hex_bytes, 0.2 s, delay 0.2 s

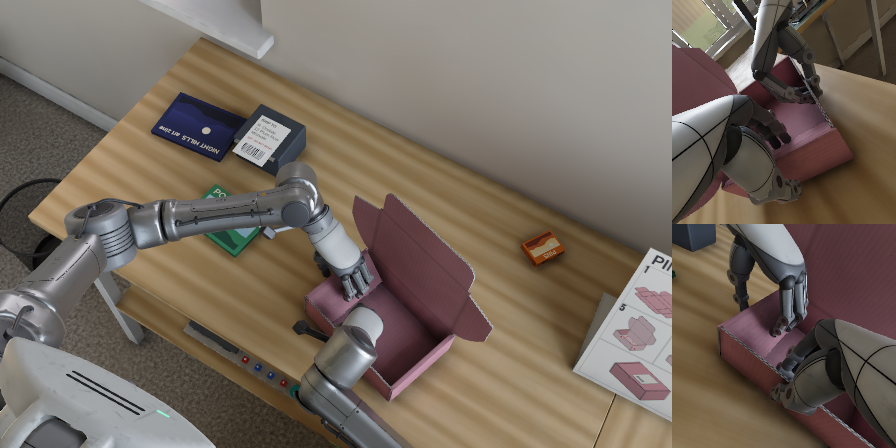R 50 1275 483, -23 97 4, 58 10 81, 0, tips 17 39 134, 24 53 134, 7 51 132, -11 48 129. L 39 1272 597, 5 100 -5, -73 7 68, 51, tips 13 -18 134, 25 -84 135, 7 -86 136, -12 -84 131. Base. Camera 1323, 2 87 50, 100 -3 0

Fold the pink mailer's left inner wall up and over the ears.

800800800800800800FEA8008008008008008008008008008008008007F37D68297B78048928FE80F7CA805800800800800800800800832800800800800
